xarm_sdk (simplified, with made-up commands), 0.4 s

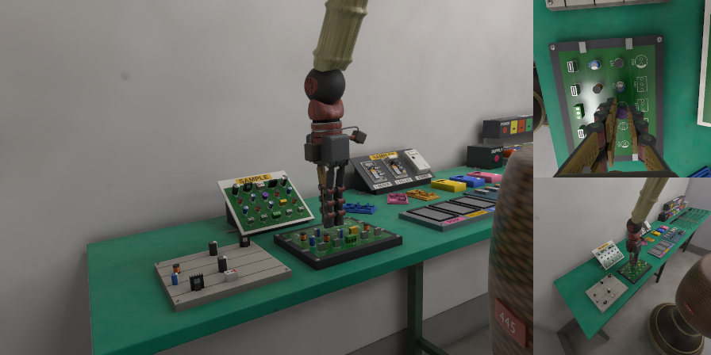R 367 -379 857, 0 0 -100, 48 -88 0, 14. Base. Camera 439 401 1111, 8 -98 -20, -100 -6 -7
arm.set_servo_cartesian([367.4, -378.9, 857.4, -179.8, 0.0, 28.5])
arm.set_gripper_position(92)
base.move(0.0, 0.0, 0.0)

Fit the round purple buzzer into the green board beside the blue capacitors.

arm.set_servo_cartesian([368.2, -378.1, 850.1, -180.0, 0.1, 28.5])
arm.set_gripper_position(62)
base.move(0.2, 0.0, 0.0)
